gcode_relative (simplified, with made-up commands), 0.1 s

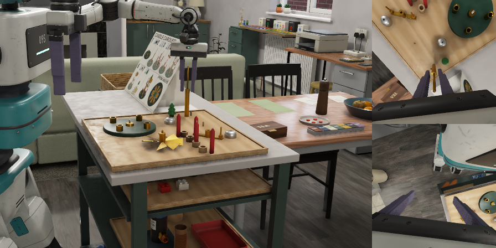R 260 -159 1123, 0 0 -100, 0 100 0, 128. L 521 460 984, -1 0 -100, -100 5 1, 27. Camera 568 -1217 1357, -3 96 -29, 100 4 3

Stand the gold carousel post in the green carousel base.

T2 G91 G1 X0.4 Y-0.2 Z-6.4
